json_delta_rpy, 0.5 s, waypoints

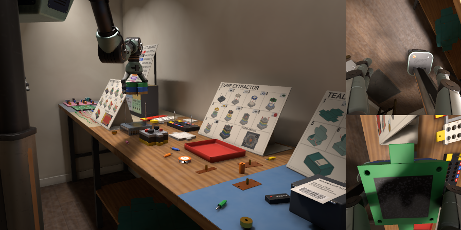R 576 -225 226, 0 0 -100, 64 -77 0, 94, tips 0 -56 146, 12 55 147, -12 55 147. L 367 309 251, 0 0 -100, 0 -100 0, 126, tips 0 75 145, 12 -74 147, -12 -74 147. Base. Camera -797 -615 350, 97 13 -18, 14 -99 0

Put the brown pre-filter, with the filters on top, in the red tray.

{"right": {"position": {"x": -106.3, "y": -151.8, "z": -35.6}, "rotation": {"roll": 0.1, "pitch": -0.2, "yaw": 11.3}, "grip": 0.63, "thumb": {"thumb_x": 0.0, "thumb_y": 23.4, "thumb_z": -0.8}, "index": {"index_x": 0.0, "index_y": -19.6, "index_z": 0.0}, "middle": {"middle_x": 0.0, "middle_y": -19.6, "middle_z": 0.0}}, "left": {"position": {"x": -0.2, "y": -0.4, "z": 0.2}, "rotation": {"roll": 0.0, "pitch": -0.1, "yaw": 0.0}}, "base": {"forward": 0.0, "left": 0.2, "turn_left": 0.0}}
